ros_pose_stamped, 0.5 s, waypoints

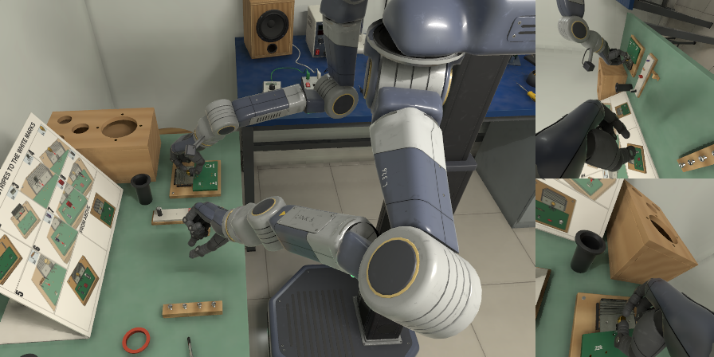R 469 -156 30, 0 1 -100, 87 -49 0, 1, tips 17 34 107, 19 55 108, 7 45 63, -10 43 56, -22 42 51. L 418 194 151, 67 13 -73, -18 98 1, 4, tips 15 -33 125, 16 -60 125, 6 -44 74, -10 -40 66, -21 -39 59. Base. Camera 309 741 855, -5 -72 -69, -100 6 1
right_pose: {position: {x: 0.4685, y: -0.1564, z: 0.0296}, orientation: {x: -0.864, y: -0.504, z: -0.003, w: 0.004}}
right_gripper: {position: 0.0015}
right_thumb: {thumb_x: 0.0174, thumb_y: 0.0338, thumb_z: 0.1067}
right_index: {index_x: 0.0185, index_y: 0.0554, index_z: 0.1083}
right_middle: {middle_x: 0.0068, middle_y: 0.0451, middle_z: 0.0629}
right_ring: {ring_x: -0.0097, ring_y: 0.0427, ring_z: 0.0557}
right_little: {little_x: -0.0219, little_y: 0.0417, little_z: 0.0511}
left_pose: {position: {x: 0.4175, y: 0.1942, z: 0.1509}, orientation: {x: -0.082, y: 0.926, z: 0.039, w: 0.368}}
left_gripper: {position: 0.0045}
left_thumb: {thumb_x: 0.0146, thumb_y: -0.0326, thumb_z: 0.1248}
left_index: {index_x: 0.0156, index_y: -0.0604, index_z: 0.1255}
left_middle: {middle_x: 0.0061, middle_y: -0.0438, middle_z: 0.0742}
left_ring: {ring_x: -0.0099, ring_y: -0.0401, ring_z: 0.0659}
left_little: {little_x: -0.0214, little_y: -0.0390, little_z: 0.0594}
base: {forward: 0.0000, left: 0.0000, turn_left: 0.000}

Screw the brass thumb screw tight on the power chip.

right_pose: {position: {x: 0.4634, y: -0.1553, z: 0.0270}, orientation: {x: -1.000, y: 0.020, z: 0.000, w: 0.001}}
right_gripper: {position: 0.0001}
right_thumb: {thumb_x: 0.0177, thumb_y: 0.0396, thumb_z: 0.1035}
right_index: {index_x: 0.0197, index_y: 0.0474, index_z: 0.1041}
right_middle: {middle_x: 0.0068, middle_y: 0.0444, middle_z: 0.0637}
right_ring: {ring_x: -0.0098, ring_y: 0.0429, ring_z: 0.0554}
right_little: {little_x: -0.0216, little_y: 0.0417, little_z: 0.0511}
left_pose: {position: {x: 0.4174, y: 0.1942, z: 0.1510}, orientation: {x: -0.082, y: 0.926, z: 0.038, w: 0.368}}
left_gripper: {position: 0.0043}
left_thumb: {thumb_x: 0.0146, thumb_y: -0.0321, thumb_z: 0.1242}
left_index: {index_x: 0.0151, index_y: -0.0607, index_z: 0.1257}
left_middle: {middle_x: 0.0061, middle_y: -0.0436, middle_z: 0.0734}
left_ring: {ring_x: -0.0100, ring_y: -0.0402, ring_z: 0.0657}
left_little: {little_x: -0.0210, little_y: -0.0389, little_z: 0.0588}
base: {forward: -0.0001, left: 0.0000, turn_left: 0.000}
